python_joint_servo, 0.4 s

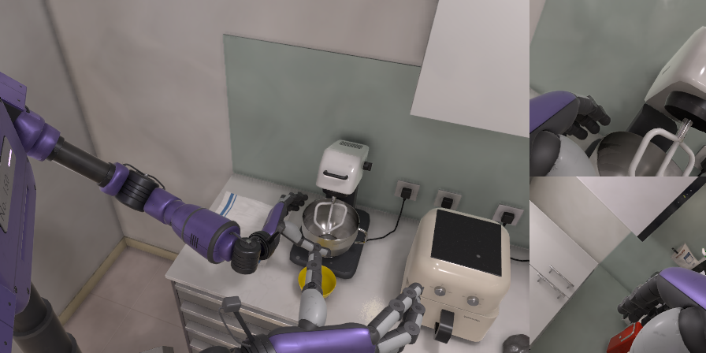R joints 16 30 13 130 -146 59 -88, 789 -444 610, 71 70 -11, 71 -71 2, 168, tips 26 -18 216, 37 182 218, 7 183 219, -22 184 213, -49 181 180. L joints 42 -2 -62 68 -36 -92 163, 948 59 177, 90 -7 -43, -9 -100 -1, 168, tips 26 43 201, 37 -207 201, 7 -207 202, -22 -208 195, -49 -204 162. Torso joints 685. Camera 450 -864 1334, 24 71 -67, 95 -32 -1
right.servo_j([0.273, 0.518, 0.224, 2.271, -2.553, 1.032, -1.538])
right.gripper.move(0.168)
right.move_thumb(0.026, -0.018, 0.216)
right.move_index(0.037, 0.182, 0.218)
right.move_middle(0.007, 0.183, 0.219)
right.move_ring(-0.022, 0.184, 0.213)
right.move_little(-0.049, 0.181, 0.180)
left.servo_j([0.733, -0.034, -1.083, 1.191, -0.625, -1.604, 2.840])
left.gripper.move(0.168)
left.move_thumb(0.026, 0.043, 0.201)
left.move_index(0.037, -0.207, 0.201)
left.move_middle(0.007, -0.207, 0.202)
left.move_ring(-0.022, -0.208, 0.195)
left.move_little(-0.049, -0.204, 0.162)
torso.move(0.685)

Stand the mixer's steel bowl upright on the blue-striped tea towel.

right.servo_j([0.272, 0.519, 0.224, 2.268, -2.549, 1.028, -1.540])
left.servo_j([0.852, -0.050, -1.204, 1.018, -0.452, -1.533, 2.936])
left.move_thumb(0.027, 0.037, 0.205)
left.move_index(0.037, -0.197, 0.208)
left.move_middle(0.007, -0.198, 0.209)
left.move_ring(-0.022, -0.199, 0.203)
left.move_little(-0.049, -0.199, 0.167)
